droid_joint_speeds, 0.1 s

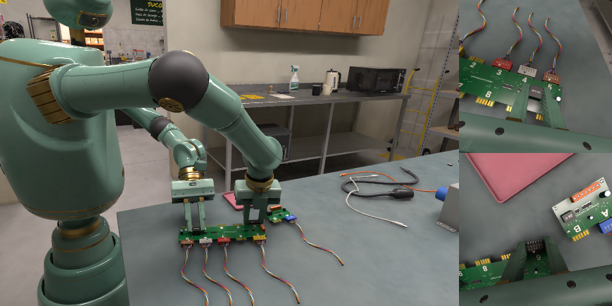R joints -62 132 36 95 -80 51 -64, 492 -313 18, 3 18 -98, 98 -18 0, 29. L joints 58 -18 -82 70 -137 55 -29, 335 -319 27, -5 -74 -67, -100 8 -1, 20. Torso joints 316. Camera 226 -917 447, 28 90 -34, 96 -29 3

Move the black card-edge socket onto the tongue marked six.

[0.00, 0.00, 0.00, 0.00, 0.00, 0.00, 0.00, 1.00, 0.00, 0.00, 0.00, 0.00, 0.00, 0.00, 0.00, 1.00, 0.000]
